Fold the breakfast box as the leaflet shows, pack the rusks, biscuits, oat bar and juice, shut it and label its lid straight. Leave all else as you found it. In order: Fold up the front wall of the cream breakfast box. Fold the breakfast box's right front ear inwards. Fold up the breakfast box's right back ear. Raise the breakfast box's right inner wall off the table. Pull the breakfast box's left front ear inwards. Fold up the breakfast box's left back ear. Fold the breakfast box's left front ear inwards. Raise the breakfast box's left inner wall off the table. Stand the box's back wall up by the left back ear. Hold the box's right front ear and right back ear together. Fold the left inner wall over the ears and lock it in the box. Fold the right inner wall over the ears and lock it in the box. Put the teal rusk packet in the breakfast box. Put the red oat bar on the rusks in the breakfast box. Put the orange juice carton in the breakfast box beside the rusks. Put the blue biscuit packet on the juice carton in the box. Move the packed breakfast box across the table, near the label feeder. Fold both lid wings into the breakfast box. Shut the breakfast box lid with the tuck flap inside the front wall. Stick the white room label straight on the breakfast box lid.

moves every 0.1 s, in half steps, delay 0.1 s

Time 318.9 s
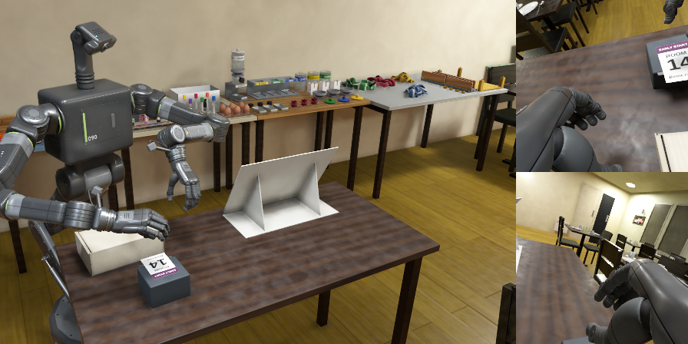C523 R433670546552577537584445495028t515525624i521569625m504568626r488570622l472571609e315646551 L439674602478596484419491559061t515491625i521415626m504415625r488414621l472412609e463639696

R451516494488472470500
R453524493488472468500
R450532492488472468500
R451546494488472470500
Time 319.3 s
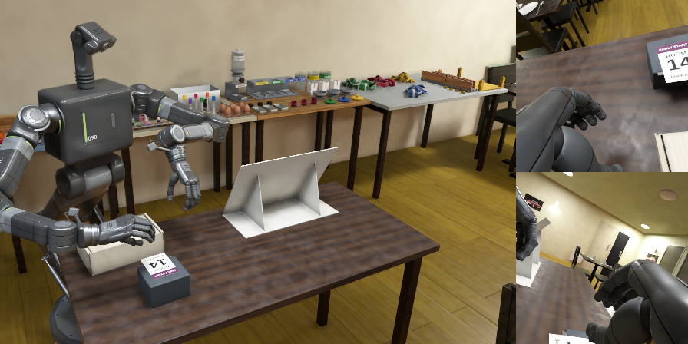C523 R423673544561568541569429514028t515525624i521569625m504568626r488570622l472571609e312656556 L439674602478596484419491559061t515491625i521415626m504415625r488414621l472412609e463639696

R453554493487472472500
R457560494487474474500
R462554495490478476500
R477534498494486485500
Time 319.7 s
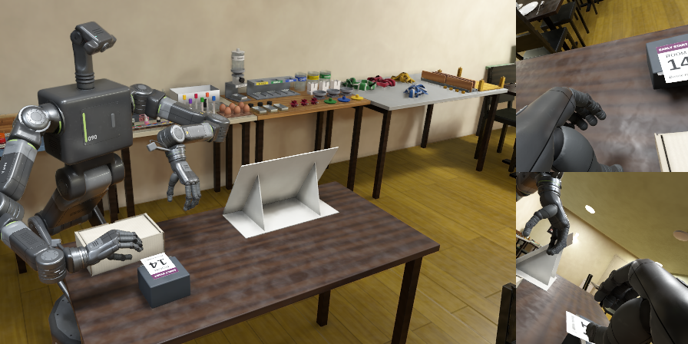C523 R414684542565559547551420531028t515525624i521569625m504568626r488570622l472571609e316663560 L439674602478596484419491559061t515491625i521415626m504415625r488414621l472412609e463639696

hold
hold
hold
hold
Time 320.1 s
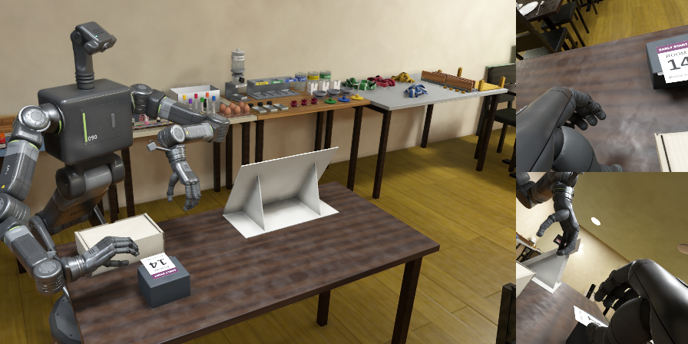C523 R412687542566557549545418534028t515525624i521569625m504568626r488570622l472571609e320664561 L439674602478596484419491559061t515491625i521415626m504415625r488414621l472412609e463639696

hold
hold
R501498504
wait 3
R513508509500498500500
R527518516
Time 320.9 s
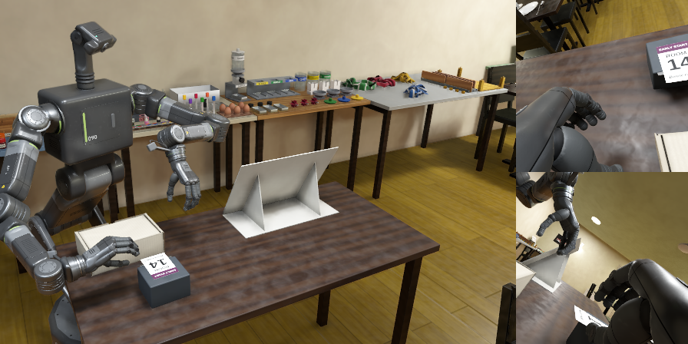C523 R412687542566557549546418534028t515525624i521569625m504568626r488570622l472571609e320664561 L439674602478596484419491559061t515491625i521415626m504415625r488414621l472412609e463639696

R535522522
R531522523498498500500
R524520523
R521518519
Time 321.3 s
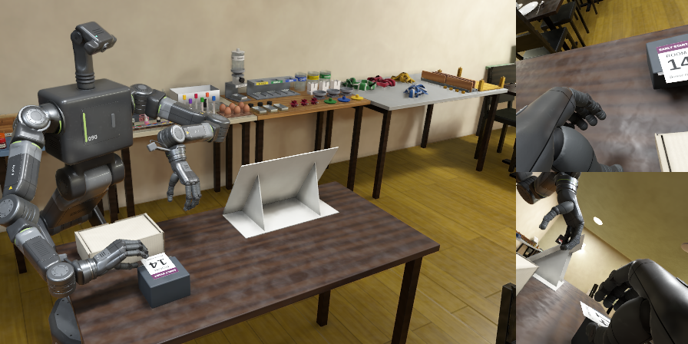C523 R419692546565557550545418535028t515525624i521569625m504568626r488570622l472571609e326666562 L440674602478596484419491558061t515491625i521415626m504415625r488414621l472412609e463639696

R514510515
hold
hold
hold
Rt500503500i500497500m500496500r500497500l500497500
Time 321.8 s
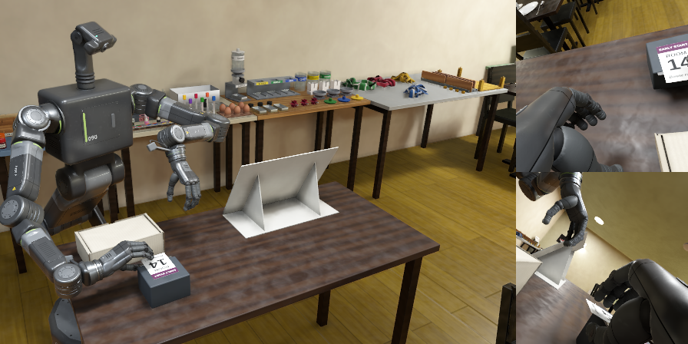C523 R421694548565558550545418536028t515525624i521569625m504568626r488570622l472571609e328667564 L439674602478596484419491559061t515491625i521415626m504415625r488414621l472412609e463639696

Rt500505500i500495500m500494500r500495500l500495500
Ri500495500m500494500r500495500l500495500
Rt500504500i500495500m500494500r500495500l500495500
Rt500504500i500495500m500494500r500495500l500495500
